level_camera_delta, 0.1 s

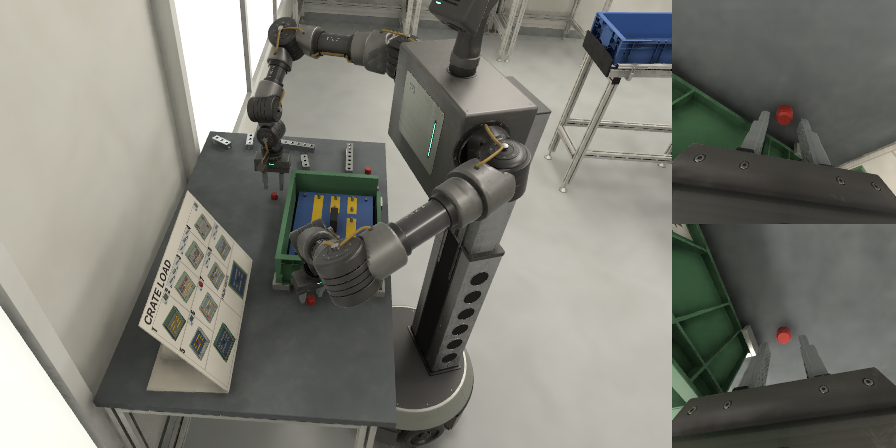R -158 1042 1283, 0 100 0, -100 0 5, 40. L -18 1064 845, -9 98 18, -89 0 -46, 40. Base. Camera 1096, 3 68 73, 100 -5 0

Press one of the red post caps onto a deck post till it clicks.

R500500500 L500513499500500500500 B500500500
